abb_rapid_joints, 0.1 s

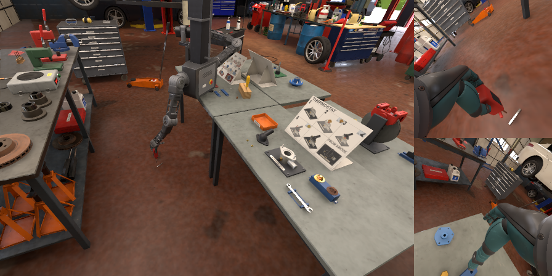R joints 46 131 -17 123 124 -65 16, 354 -418 1075, 0 0 -100, 100 0 0, 96, tips 15 -12 123, 21 106 124, 4 106 125, -13 107 122. L joints -6 22 -14 43 113 -21 -108, 302 360 218, 0 0 -100, -91 41 0, 36, tips 14 -21 124, 21 -71 125, 4 -72 125, -12 -64 121. Torso joints 146. Base. Camera -974 1372 1670, 41 -66 -63, -83 -56 4
T_ROB_R: MoveAbsJ [45.5,131.2,-17.4,123.4,123.5,-64.7,16.0], vmax, fine, tool0;
T_ROB_R: g_MoveTo 96.0;
T_ROB_R: Set_thumb [14.9,-12.1,123.1];
T_ROB_R: Set_index [21.1,105.7,124.2];
T_ROB_R: Set_middle [3.9,106.3,125.3];
T_ROB_R: Set_ring [-12.5,106.7,121.6];
T_ROB_L: MoveAbsJ [-6.2,21.8,-14.3,42.5,113.4,-20.8,-108.2], vmax, fine, tool0;
T_ROB_L: g_MoveTo 35.6;
T_ROB_L: Set_thumb [14.3,-21.0,124.2];
T_ROB_L: Set_index [20.5,-71.3,125.3];
T_ROB_L: Set_middle [4.3,-72.1,125.1];
T_ROB_L: Set_ring [-12.0,-64.3,121.2];
Set_torso [145.9];
Set_base [0.0,0.0,0.0];

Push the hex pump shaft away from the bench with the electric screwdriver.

T_ROB_R: MoveAbsJ [45.5,131.2,-17.5,123.5,123.5,-64.7,16.0], vmax, fine, tool0;
T_ROB_L: MoveAbsJ [-5.8,21.4,-14.0,41.8,113.5,-21.1,-108.9], vmax, fine, tool0;
T_ROB_L: g_MoveTo 20.8;
T_ROB_L: Set_thumb [16.1,-60.0,109.2];
T_ROB_L: Set_index [20.5,-47.1,117.3];
T_ROB_L: Set_middle [3.9,-57.2,119.5];
T_ROB_L: Set_ring [-11.0,-63.3,121.2];
